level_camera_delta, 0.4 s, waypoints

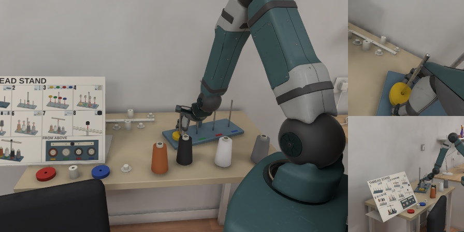R 38 494 846, -31 95 -1, -5 -1 100, 51, tips 15 11 125, 24 77 126, 7 77 124. Base. Camera 1309, 1 44 90, 100 -3 0

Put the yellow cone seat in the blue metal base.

R499502499500500500514t500494500i500509500m500509501 B500500500
